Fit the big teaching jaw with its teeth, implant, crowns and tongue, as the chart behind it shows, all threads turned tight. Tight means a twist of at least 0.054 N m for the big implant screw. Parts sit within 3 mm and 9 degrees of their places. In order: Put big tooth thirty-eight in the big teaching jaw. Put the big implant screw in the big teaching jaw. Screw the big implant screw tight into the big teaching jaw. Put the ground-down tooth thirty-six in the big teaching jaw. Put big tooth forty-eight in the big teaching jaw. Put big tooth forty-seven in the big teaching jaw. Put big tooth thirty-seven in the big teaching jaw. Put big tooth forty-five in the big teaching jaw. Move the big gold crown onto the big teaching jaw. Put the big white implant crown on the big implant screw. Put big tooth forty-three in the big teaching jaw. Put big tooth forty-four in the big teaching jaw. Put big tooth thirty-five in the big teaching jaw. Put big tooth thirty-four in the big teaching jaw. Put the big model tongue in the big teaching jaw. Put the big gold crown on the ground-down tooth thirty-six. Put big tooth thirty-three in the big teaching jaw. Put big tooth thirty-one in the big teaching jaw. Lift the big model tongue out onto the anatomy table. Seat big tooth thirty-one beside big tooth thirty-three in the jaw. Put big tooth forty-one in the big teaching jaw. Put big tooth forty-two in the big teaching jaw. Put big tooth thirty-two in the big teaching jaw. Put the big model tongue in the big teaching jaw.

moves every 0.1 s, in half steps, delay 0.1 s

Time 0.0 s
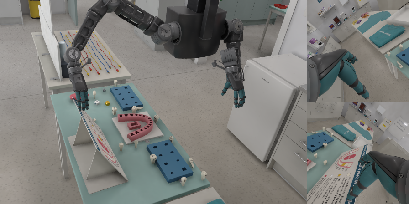C533 R432696537501600499543499410096t515488623i521606624m504606625r487607622e453597621 L615687553499600500458500591096t515512623i521394624m504394625r487393622e644701630

hold
R500494500
R500486500
R500468500
R500448500
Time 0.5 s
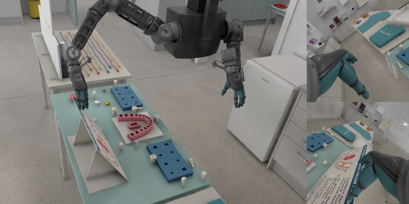C533 R432694537501600499543499410096t515488623i521606624m504606625r487607622e453596622 L615687553499600500458500591096t515512623i521394624m504394625r487393622e644701630

R500428500
R498418501
R497418499
R499424498
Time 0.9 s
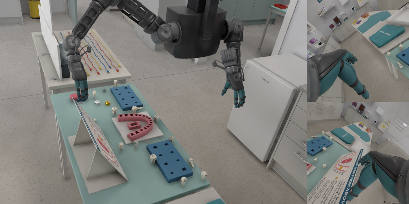C533 R432677537500600499543499410096t515488623i521606624m504606625r487607622e459587625 L615687553499600500458500591096t515512623i521394624m504394625r487393622e644701630

R500442500
R500462500
R500482500
hold
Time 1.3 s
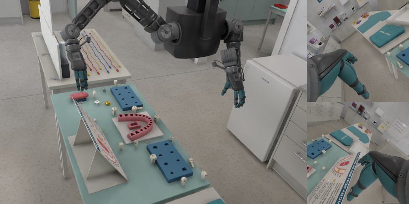C533 R432668537500600499543499410096t515488623i521606624m504606625r487607622e462583626 L615687553499600500458500591096t515512623i521394624m504394625r487393622e644701630

hold
R500500500
R500496500 L500498500
R500490500e497494504 L500490500e500490500
R500480500e497482504 L500480500e500480500
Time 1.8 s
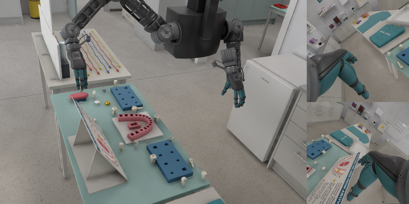C533 R432667537501600499543499410096t515488623i521606624m504606625r487607622e462583626 L615686553499600500458500591096t515512623i521394624m504394625r487393622e644700630

R500472500e498470501 L500470500e501468502
R500462500e499462498 L500462500e500462500
R500454500e502456499 L500454500e499456498
R500446500e503454501 L500446500e496452493
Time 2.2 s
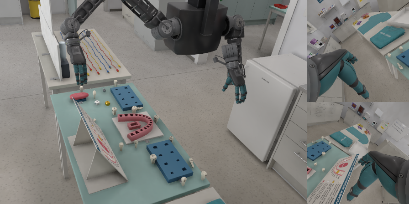C533 R432659537501600499543499410096t515488623i521606624m504606625r487607622e462575626 L615678553499600500458500591096t515512623i521394624m504394625r487393622e644692630

R500450500e503456501 L500450500e498454496
R500458500e500458500 L500458500e500458500
R500460500e499460498 L500462500e501458502
R500458500e500458500 L500458500e500458500
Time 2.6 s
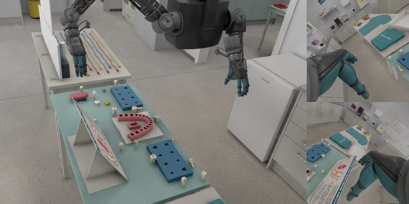C533 R432649537501600499543499410096t515488623i521606624m504606625r487607622e462566626 L615668553499600500458500591096t515512623i521394624m504394625r487393622e644683629

R499456498e500458500 L500456500e499458498
R500460500e500458500 L500458500e500458500
R500458500e500458500 L500458500e500458500
R500460500e500458500 L500460500e501458502
